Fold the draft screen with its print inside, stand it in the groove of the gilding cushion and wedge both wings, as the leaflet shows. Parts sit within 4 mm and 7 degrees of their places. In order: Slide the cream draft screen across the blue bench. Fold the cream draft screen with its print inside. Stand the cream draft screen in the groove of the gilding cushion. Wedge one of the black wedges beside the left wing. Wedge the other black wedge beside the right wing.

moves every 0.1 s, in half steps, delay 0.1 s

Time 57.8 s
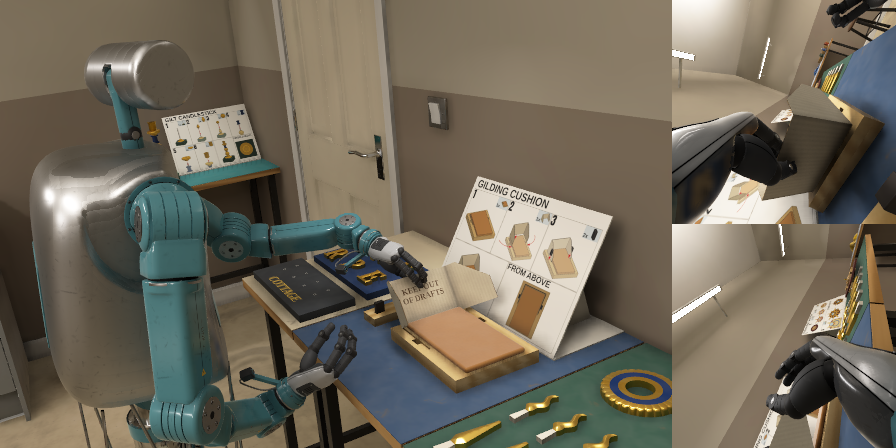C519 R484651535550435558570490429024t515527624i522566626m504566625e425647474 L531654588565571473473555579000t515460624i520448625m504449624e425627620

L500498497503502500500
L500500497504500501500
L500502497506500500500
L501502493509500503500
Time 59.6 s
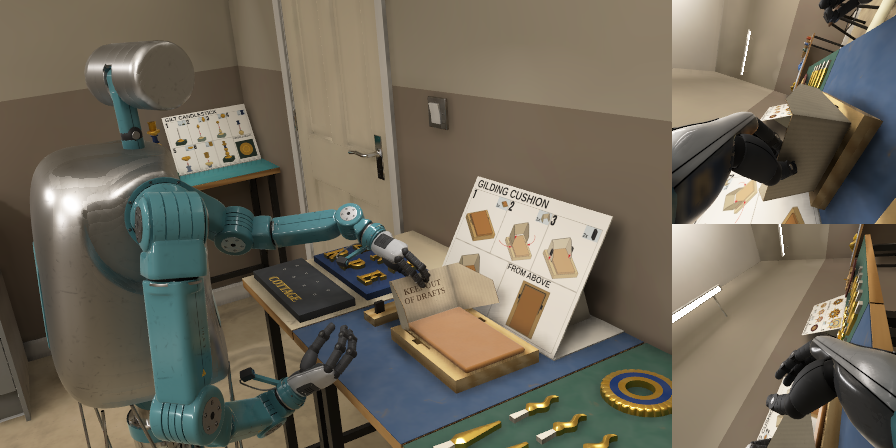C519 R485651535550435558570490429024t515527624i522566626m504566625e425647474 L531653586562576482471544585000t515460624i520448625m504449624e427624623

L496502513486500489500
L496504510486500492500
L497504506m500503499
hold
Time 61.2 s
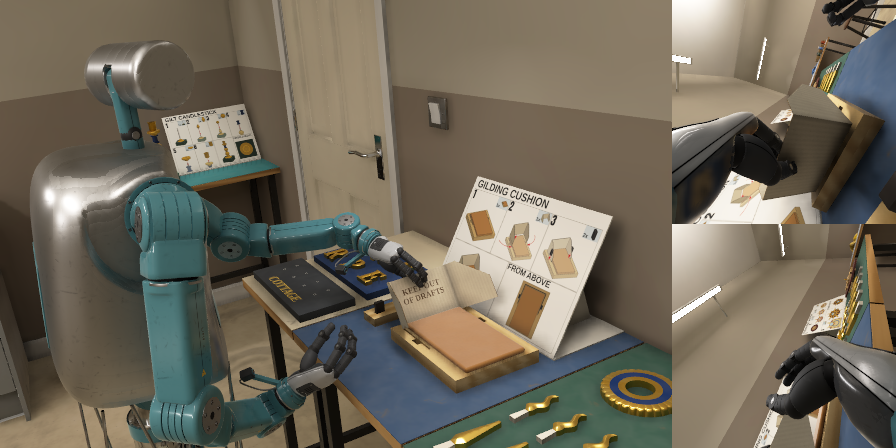C519 R485651535550435558570490429024t515527624i522566626m504566625e425647474 L531654588567570475474554580000t515460624i520448625m504448624e424627621

L503500494507500504500
L504498490513500507500
L505498489514500508500
L504500493510500504500
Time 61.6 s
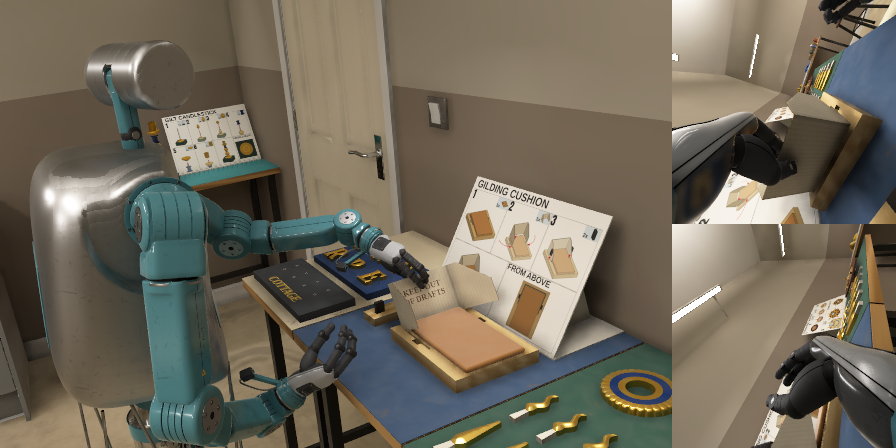C519 R484651535550435558570490429024t515527624i522566626m504566625e425647474 L531654586564574480472547584000t515460624i520448625m504448624e425626622

hold
hold
hold
hold
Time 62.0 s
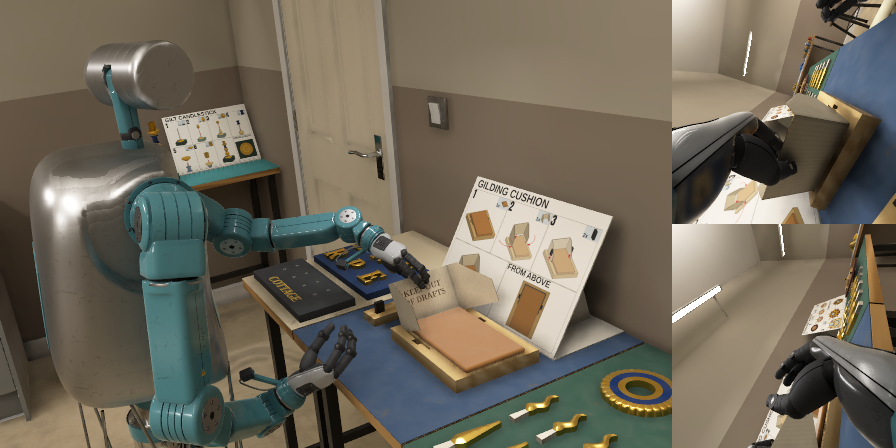C519 R484651535549435558570490429024t515527624i522566626m504566625e425647474 L531653586563575482472544585000t515460624i520448625m504448624e426625622

hold
hold
L499500501496500496500
L493500504493500493500
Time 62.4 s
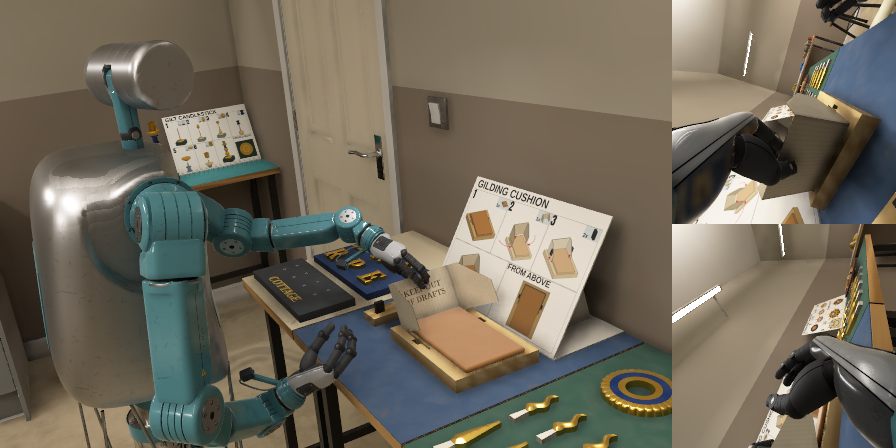C519 R484651535550435558570490429024t515527624i522566626m504566625e425647474 L531653586563575482472545585000t515460624i520448625m504448624e426625622

L492500503496500493500
L493500502498500496500
hold
hold
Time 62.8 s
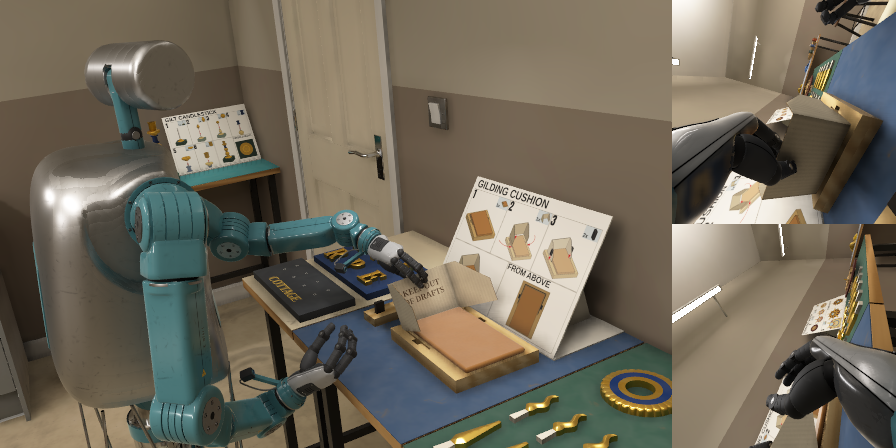C519 R485651535550435558570490429024t515527624i522566626m504566625e425647474 L530653586567572479474549583000t515459624i520448625m504448625e424627622

L499504501499500501500i500509497m500505497
L500504503499500504500
L500506503497500506500
L502506504
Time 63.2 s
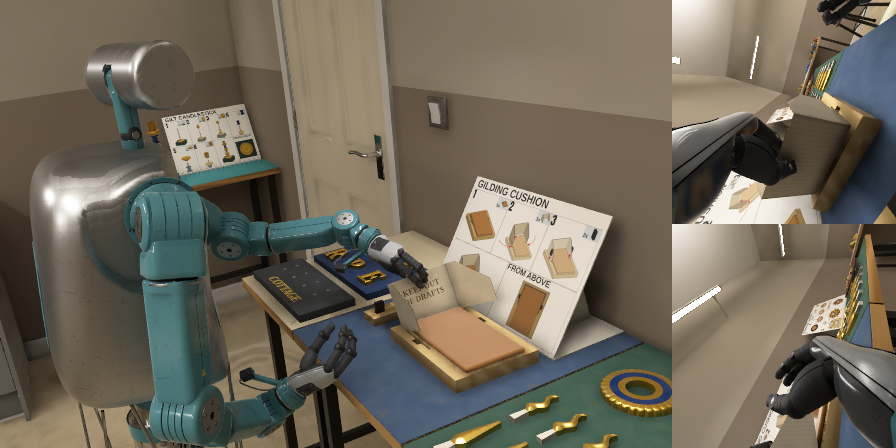C519 R484651535550435558570490429024t515527624i522566626m504566625e425647474 L531653586566572479473549583000t515459624i521448626m504448624e424627622

L504506504500500506500
L506506503
L506506503503500506500
L507504501506500505500
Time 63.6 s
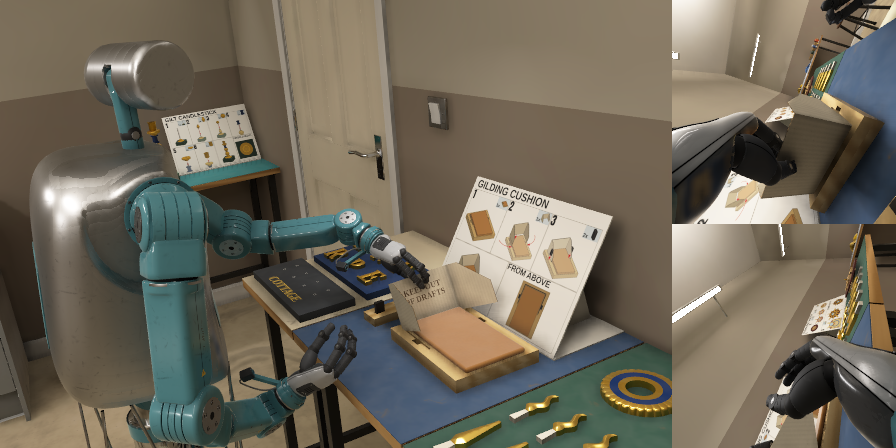C519 R484651535550435558570490429024t515527624i522566626m504566625e425647474 L531654586564574478472549583000t515459624i521448626m504448624e426626622

L508504497510500504500
L505504494513500504500
L503500494
hold
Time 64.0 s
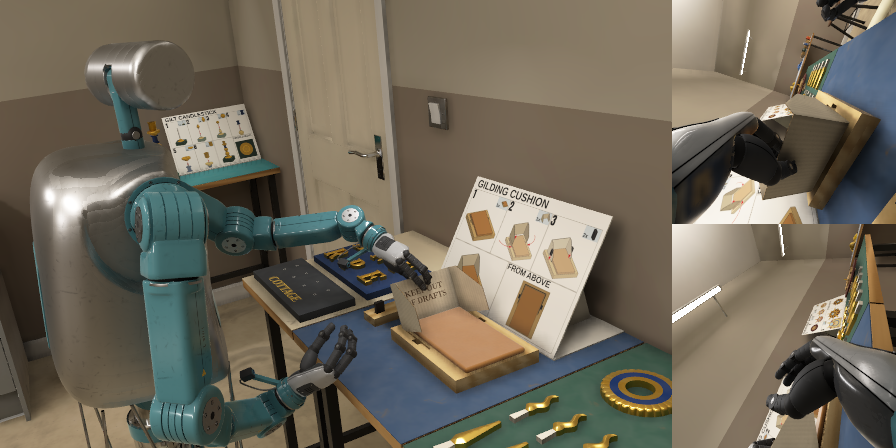C519 R485651535550436558570490429024t515527624i522566626m504566625e425647474 L532654586561577483470542586000t515460624i521448626m504448624e427624622

hold
hold
hold
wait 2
L498500496511500503500
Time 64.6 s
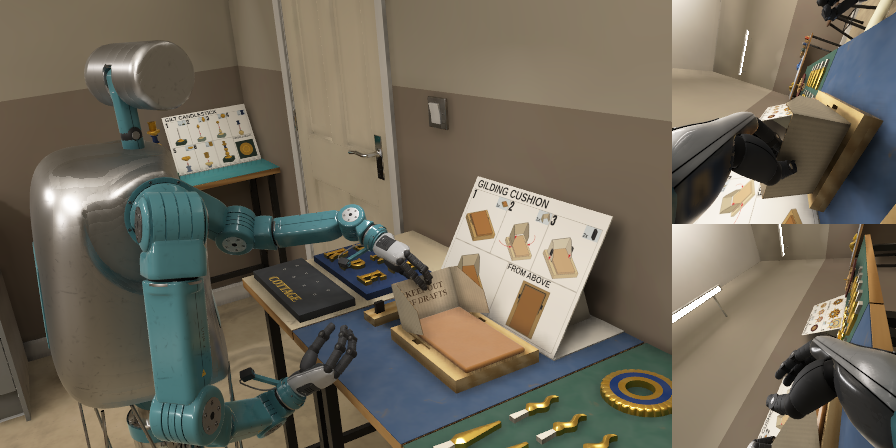C519 R485651535550435558570490429024t515527624i522566626m504566625e425647474 L532654585561577483471542586000t515459624i521448626m504447624e428623622

L500496489520500505500
L500496483523500505500
L499498480518500504500
L500500483517500502500
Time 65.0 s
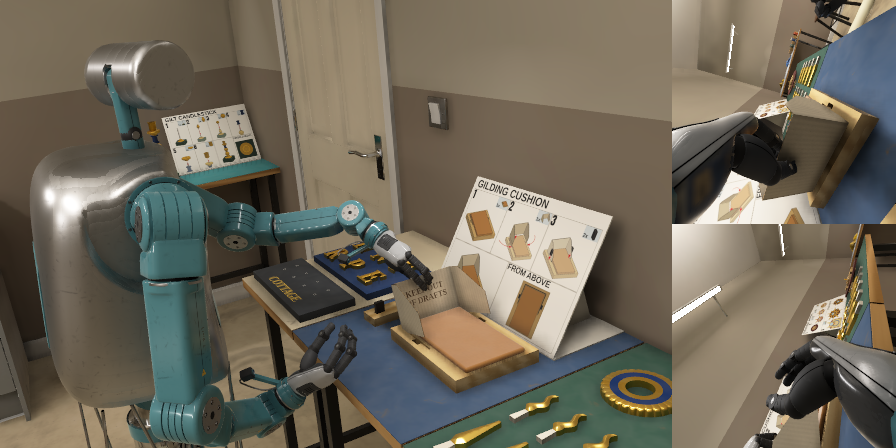C519 R484651535549435558570490429024t515527624i522566626m504566625e425647474 L532653584559580492470531590000t515460624i521448626m504448624e429622623

L501502484517500502500
L500502486514500502500
L501502487513498501500
hold
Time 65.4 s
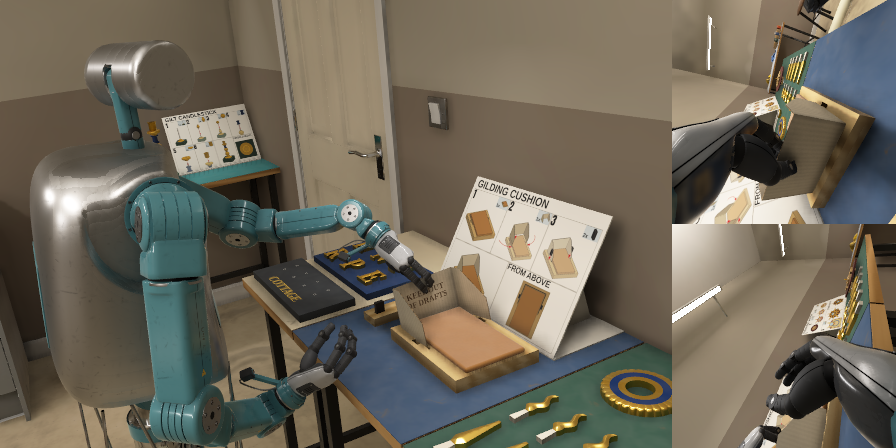C519 R485651535550435558570490429024t515527624i522566626m504566625e425647474 L532653581558582502469520593000t515460624i521448626m504448624e431620622

L503500497504500501500
L506502500
L507502501501500501500
L507500501500500503500
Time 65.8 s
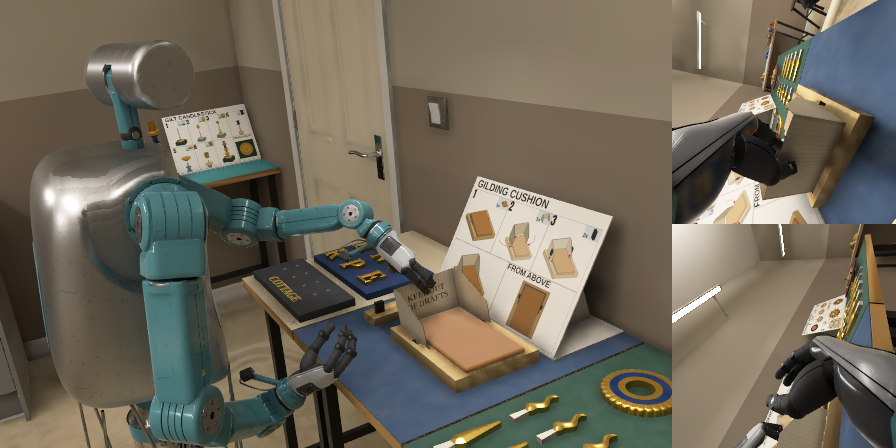C519 R484651535550435558570490429024t515527624i522566626m504566625e425647474 L533654580557582506468515594000t515460624i521448626m504448624e432619621

L507500501499500504500
L507502501500500506500
L506502500502500507500
L504502496504500507500
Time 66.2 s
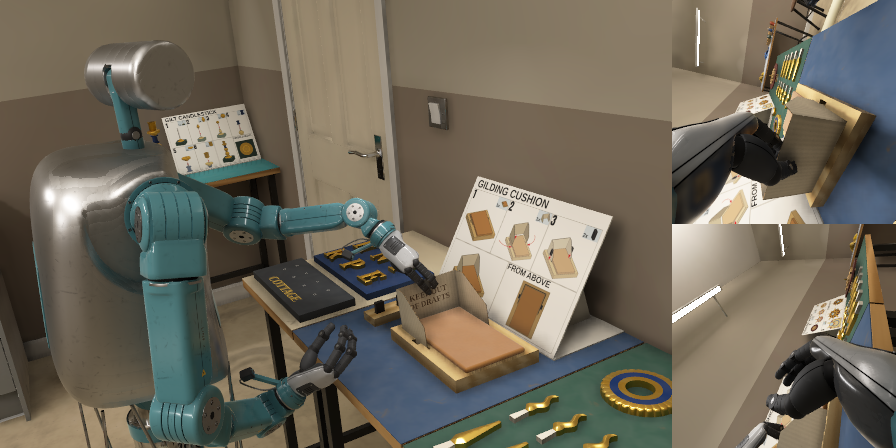C519 R484651535550435558570490429024t515527624i522566626m504566625e425647474 L534654580554584506468515594000t515460624i521448626m504448624e434617620

L504502493507500507500
L504502490510500507500e517478494
L503502489511500505500e517476497
L501502493509500503500
